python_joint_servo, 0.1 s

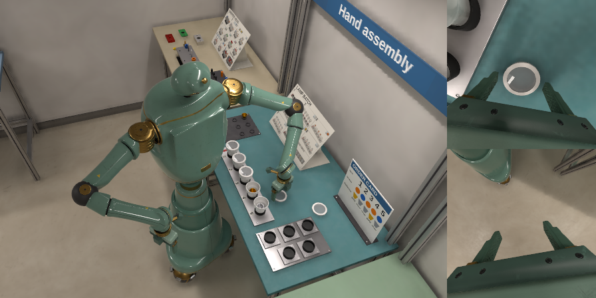R joints 82 77 -104 122 -130 84 -83, 330 -357 154, -1 0 -100, 96 30 -1, 85. L joints 76 49 -117 97 87 -62 75, 394 287 27, 1 0 -100, -2 100 0, 91. Torso joints 461. Base. Camera 1042 -657 1547, -52 44 -73, 64 77 2
right.servo_j([1.423, 1.342, -1.816, 2.130, -2.265, 1.468, -1.457])
right.gripper.move(0.085)
left.servo_j([1.330, 0.858, -2.045, 1.694, 1.524, -1.081, 1.315])
left.gripper.move(0.091)
torso.move(0.461)
base.move(0.000, 0.000, 0.000)

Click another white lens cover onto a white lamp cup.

left.servo_j([1.312, 0.849, -2.043, 1.674, 1.511, -1.064, 1.307])
